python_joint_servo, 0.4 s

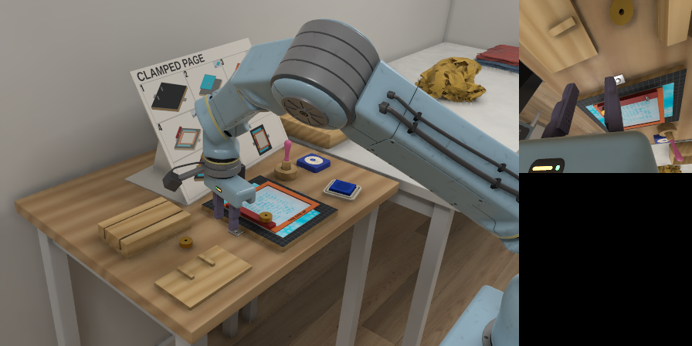R joints -40 56 -52 93 33 67 54, 611 90 869, 0 0 -100, 98 -20 0, 36. Torso joints 496. Camera 44 682 1383, 56 -69 -46, -76 -65 5
arm.servo_j([-0.704, 0.975, -0.912, 1.628, 0.571, 1.175, 0.938])
arm.gripper.move(0.036)
torso.move(0.496)

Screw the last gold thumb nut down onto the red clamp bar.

arm.servo_j([-0.621, 0.940, -0.680, 1.500, 0.381, 1.109, 0.329])
